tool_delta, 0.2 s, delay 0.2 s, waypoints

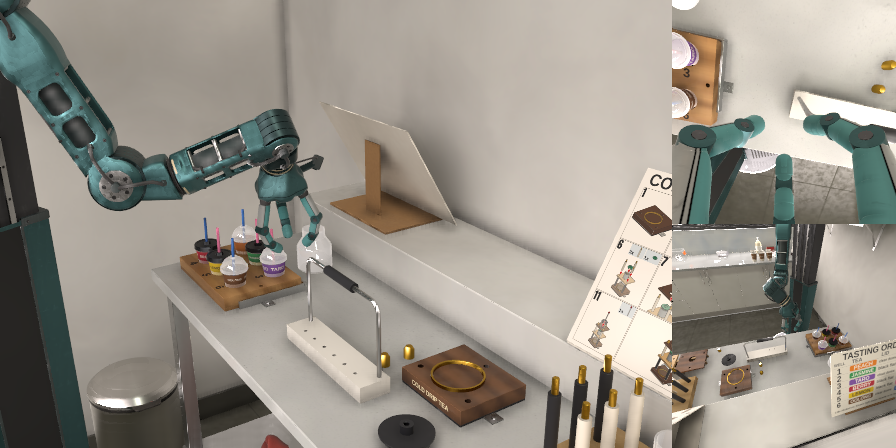R -102 541 1325, 10 99 10, 23 7 -97, 44, tips 0 -31 152, 27 15 152, -26 15 152. Base. Camera 736, -1 36 93, 100 3 0

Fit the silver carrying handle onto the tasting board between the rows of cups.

R555599491494494512499i500500500m500500500 B500500500
